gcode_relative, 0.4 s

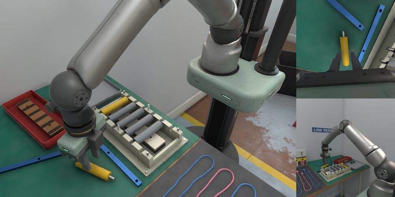R 664 39 52, 0 0 -100, -93 -36 0, 29. Base. Camera 786 392 539, -52 -57 -64, -73 68 -1

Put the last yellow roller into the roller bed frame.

G91 G1 X1.2 Y1.2 Z-35.1
